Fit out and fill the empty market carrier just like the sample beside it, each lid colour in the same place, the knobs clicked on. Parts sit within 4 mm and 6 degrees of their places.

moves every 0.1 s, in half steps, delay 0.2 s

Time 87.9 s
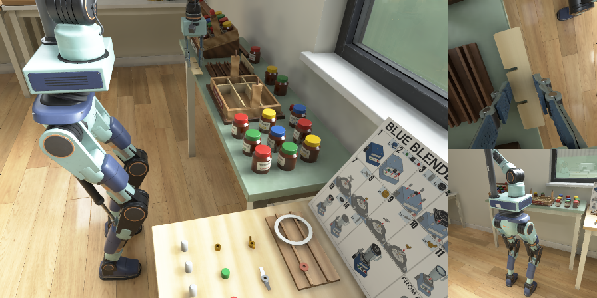C537 R472636584501600500404501472039e403514567

R502512500
R500512500
R500510500
R500510500
R500510502
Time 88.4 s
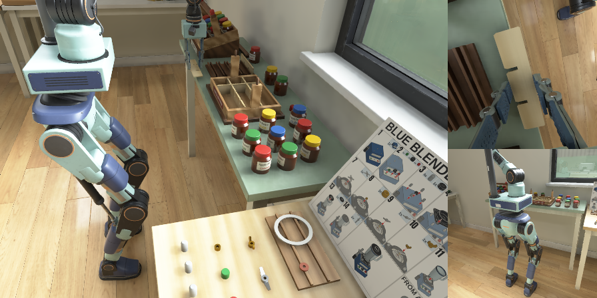C537 R472640584501600500404501473039e404516567

R500510502
R500508500
R500508500
R500508500
R500508500
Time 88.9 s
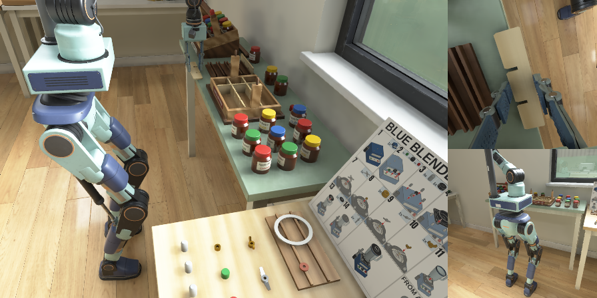C537 R472642584501600500404501473039e405517568

R500506500e498510504
R500506500
R498500500
hold
R500498500
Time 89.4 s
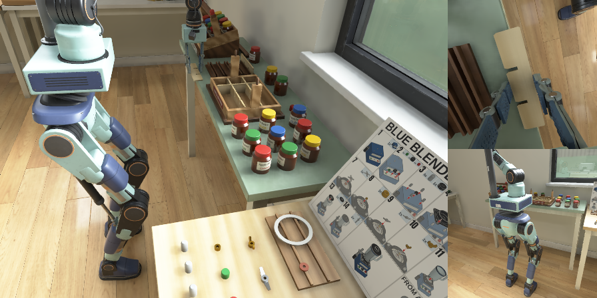C537 R472643584501600500404501472039e404519569

hold
hold
hold
R500500500500500500517
hold
hold
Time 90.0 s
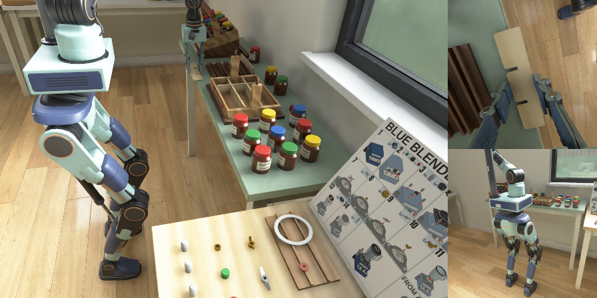C537 R472643584501600500404501473039e405519569

hold
hold
hold
Re510494497
Re517486490
